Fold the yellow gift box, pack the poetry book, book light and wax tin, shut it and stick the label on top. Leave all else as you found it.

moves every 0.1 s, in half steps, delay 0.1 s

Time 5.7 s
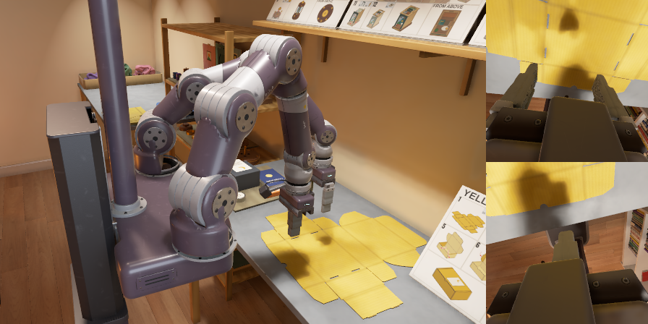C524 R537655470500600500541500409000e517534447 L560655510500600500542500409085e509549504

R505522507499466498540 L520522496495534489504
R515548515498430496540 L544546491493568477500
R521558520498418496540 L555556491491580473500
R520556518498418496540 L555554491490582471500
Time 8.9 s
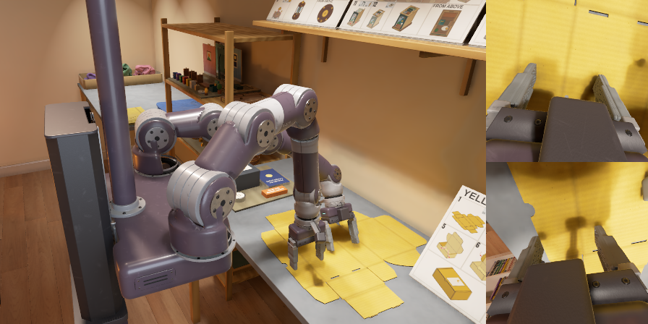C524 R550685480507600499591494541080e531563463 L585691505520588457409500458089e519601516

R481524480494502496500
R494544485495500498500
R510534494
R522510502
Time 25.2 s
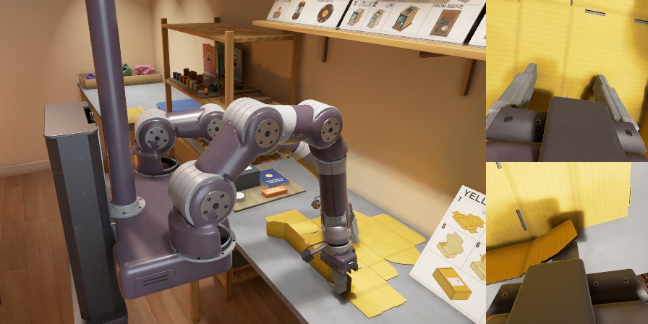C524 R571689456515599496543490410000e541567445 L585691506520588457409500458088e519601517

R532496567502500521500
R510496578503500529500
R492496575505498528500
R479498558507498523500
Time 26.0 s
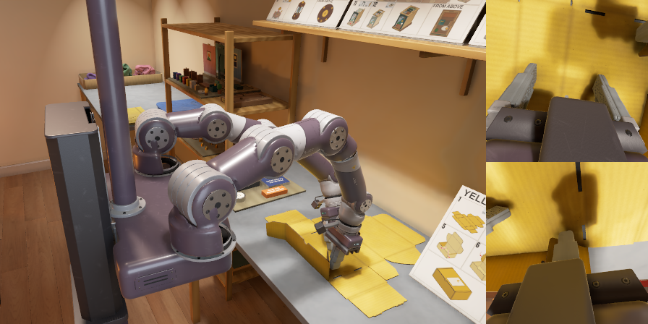C524 R568689480482598502544510411000e547575454 L585691506520588457409500458088e519601516

R467500503
R480496499
R488498498
hold
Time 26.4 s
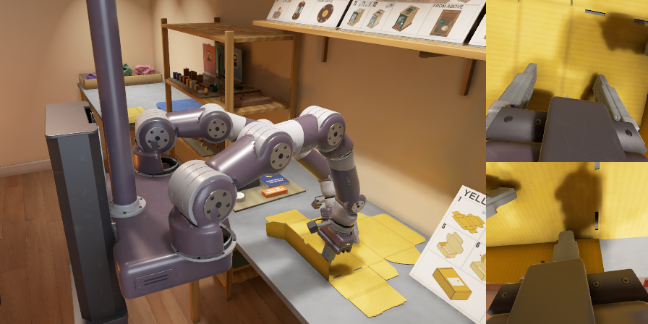C524 R563688481480598505544514411000e546573455 L585691506519588457409500458088e519601517

hold
R498502496
R527500502502500495500
R563498507507502486500
R583494503510502481500
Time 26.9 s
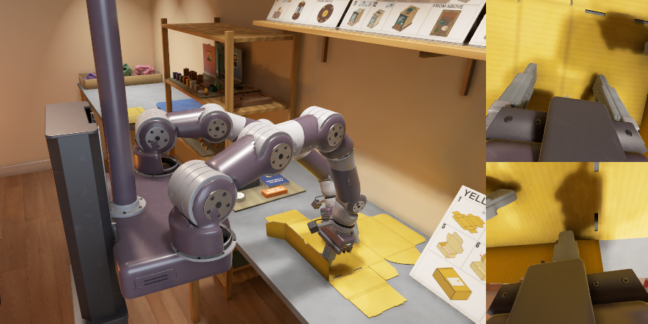C524 R565689482482598506544514411000e546574455 L585691506520588457409500458088e519601517

R587492497510502481540
R589486491507502484540
R589486485499502487540
R590490483498502490527
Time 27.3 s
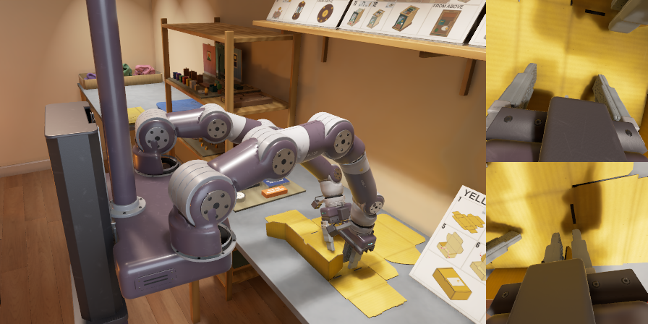C524 R584687481494599512544514411033e550576450 L585691506520588457409500458088e519601517

R590498483498502490500
R588506483496502491500
R582514484496500491500
R552520490
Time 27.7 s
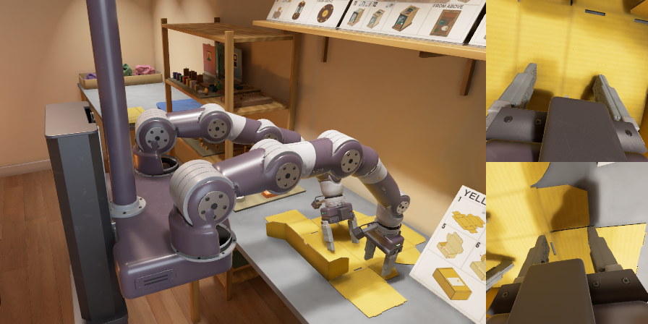C524 R603686478500599511544510411060e554587446 L585691506520588457409500458088e519601517

R518524497
R503526501
R501522502501502497500
R501514502
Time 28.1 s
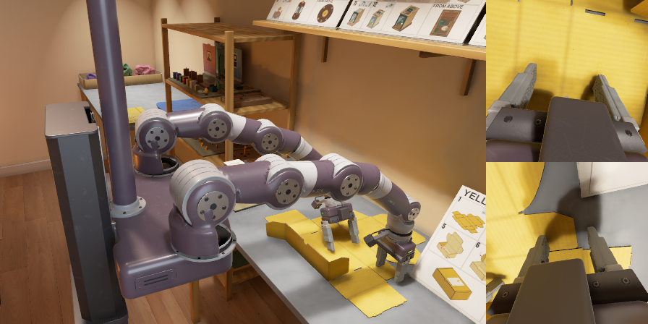C524 R609691477502599510545508411060e555599444 L585691506519588457409500458088e519601517

hold
hold
R501502502 L496520495
R500498506500498500500
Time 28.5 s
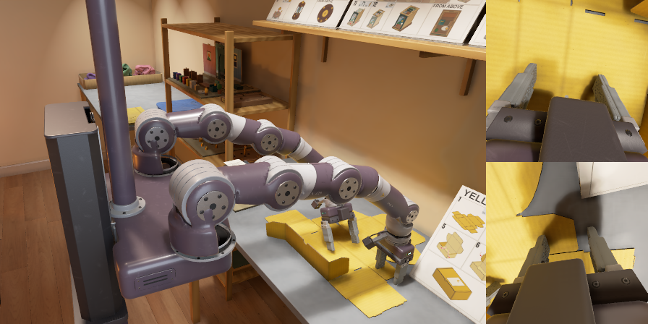C524 R609692477503599510544507410060e555600444 L585691506520588457409500458088e519601517

R495498515 L497520493
R491498521 L498520490
R493498516
R498498505
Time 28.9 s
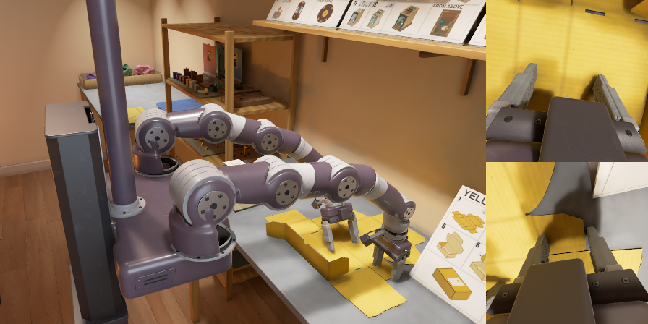C524 R608692480503599510545507411060e554600446 L585691506519588457409500458088e519601516

R499498498
R499494498
R500484500
R499474503
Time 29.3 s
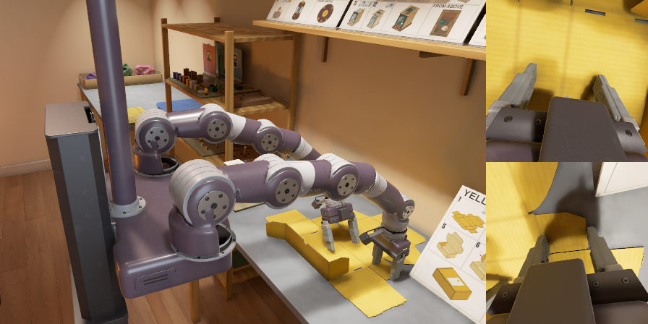C524 R608691480503599510545507411060e554599446 L585691506519588457409500459088e519601516

R495464509
R496460506
R512470471492500497500
R532486435487500495460
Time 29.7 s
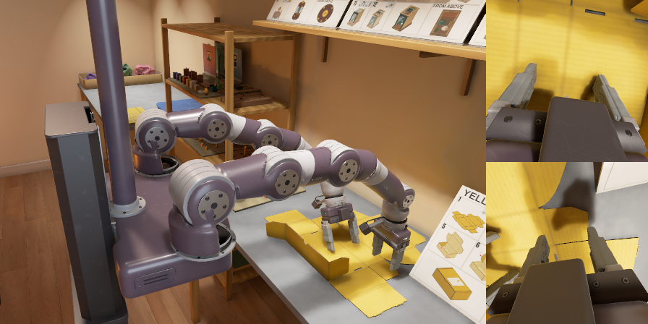C524 R608683481504600509545506411060e554591447 L585691506519588457409500459089e519601516

R537504431490500496460 L497518493
R527518446495500498464 L496518495
R513514469
R504504490500500500500
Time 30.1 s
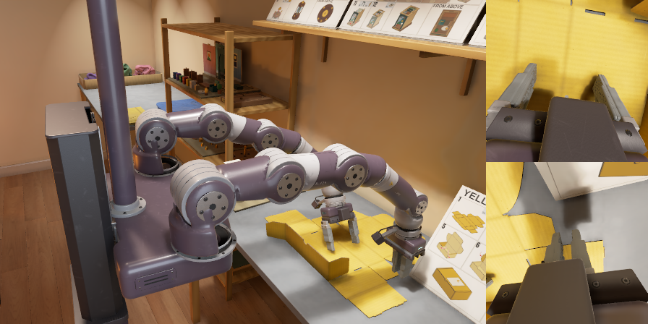C524 R614685468506600503545500411017e556591442 L585691506519588457409500459089e519601516

hold
R498500501500500500483
hold
R500502500
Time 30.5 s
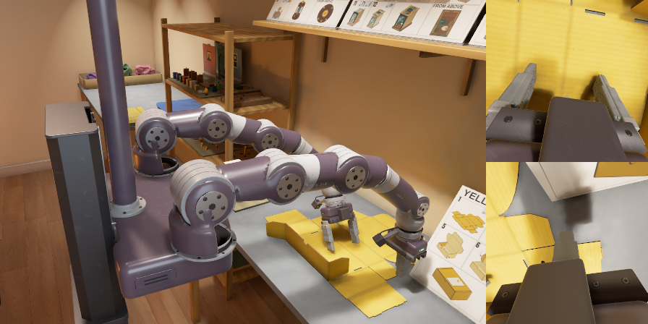C524 R614685468506600503545500411000e557592441 L585691506519588457409500459089e519601516

R500514500
R498526501
R499530503
R498530505
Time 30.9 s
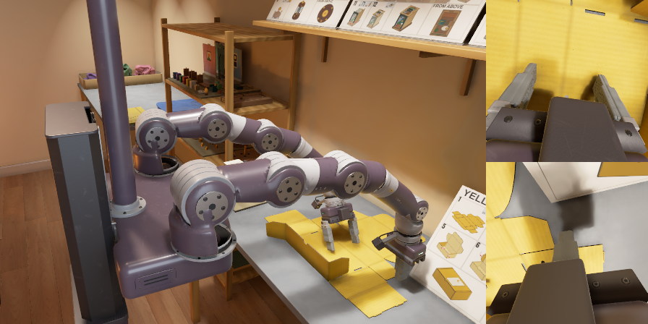C524 R614689468506600503545500411000e557595441 L585691506519588457409500459089e519601516

R495518513502500495500
R490504519503500492500
R490486517
R491476515
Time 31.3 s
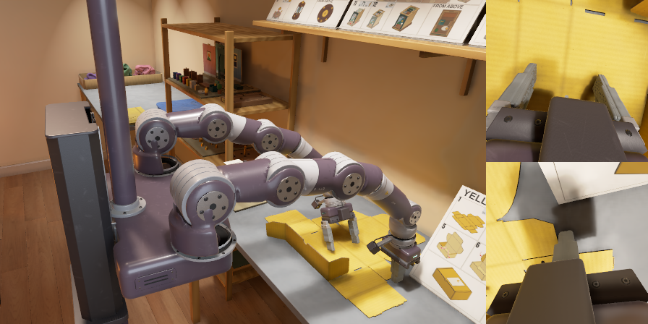C524 R613692471509599504545500411000e556596443 L585691506519588457409500459089e519601516

R493470516
R489468520
R483466533
R476466547501500502500
